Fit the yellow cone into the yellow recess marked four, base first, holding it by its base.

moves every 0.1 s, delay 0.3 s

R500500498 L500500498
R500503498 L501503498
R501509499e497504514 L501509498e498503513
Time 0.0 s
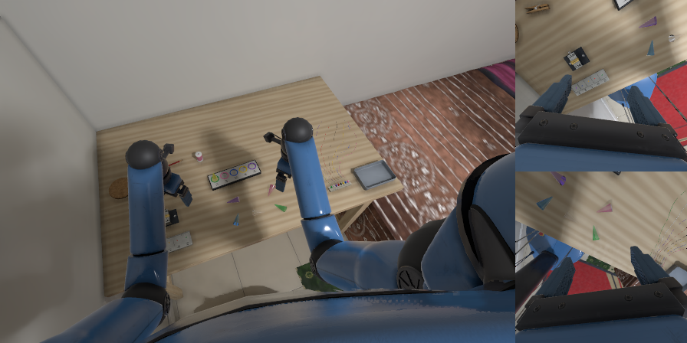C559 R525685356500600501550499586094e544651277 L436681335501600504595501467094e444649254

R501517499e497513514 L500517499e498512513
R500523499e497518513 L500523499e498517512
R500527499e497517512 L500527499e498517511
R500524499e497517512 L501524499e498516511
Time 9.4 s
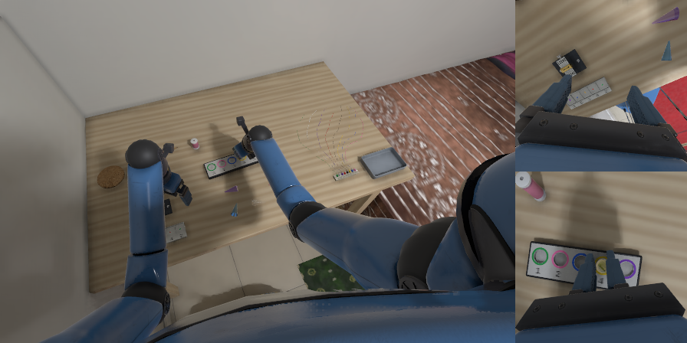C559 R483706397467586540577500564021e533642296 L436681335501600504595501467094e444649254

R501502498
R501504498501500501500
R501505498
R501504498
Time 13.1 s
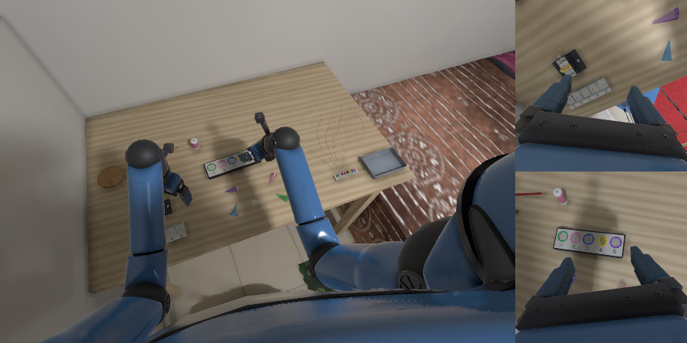C559 R496681381462580546577500564094e543652276 L436681335501600504595501467094e444649255

hold
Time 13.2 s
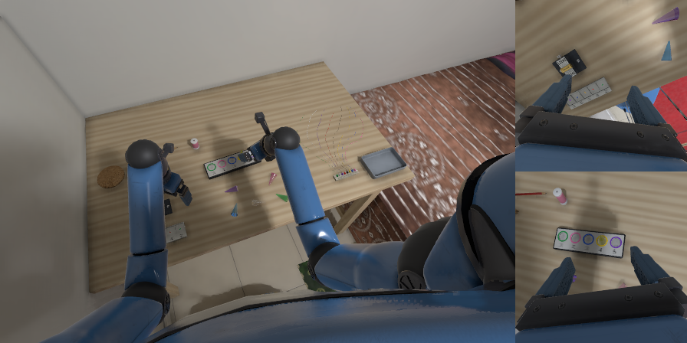C559 R496681381462580546577500564094e543652276 L436681335501600504595501467094e444649255

hold
hold
hold
hold
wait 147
done
